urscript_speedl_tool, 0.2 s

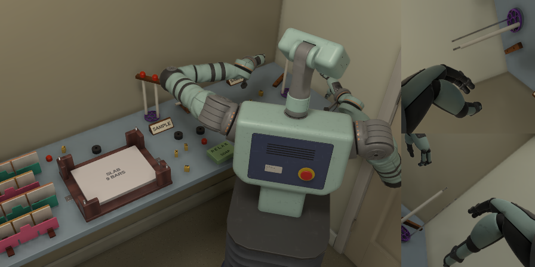R 511 1060 1515, -12 62 78, -19 -78 59, 81, tips 13 -10 103, 18 89 104, 3 90 105. L 227 1023 1649, -19 42 89, -94 19 -29, 26, tips 13 -20 104, 20 -59 105, 6 -59 105. Base. Camera 1221, 0 66 75, 100 0 0

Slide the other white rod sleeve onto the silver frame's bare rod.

speedl(in_tool([0.002, 0.001, 0.000, 0.00, 0.00, 0.00]), a=5) # right
rq_move(0) # right
set_thumb([0.000, 0.000, 0.000]) # right
set_index([0.000, 0.000, 0.000]) # right
set_middle([0.000, 0.000, 0.000]) # right
speedl(in_tool([-0.147, 0.169, 0.036, -0.26, 0.54, -0.34]), a=5) # left
rq_move(173) # left
set_thumb([0.000, 0.000, 0.000]) # left
set_index([0.000, 0.000, 0.000]) # left
set_middle([0.000, 0.000, 0.000]) # left
set_base([0.000, 0.000, 0.00])
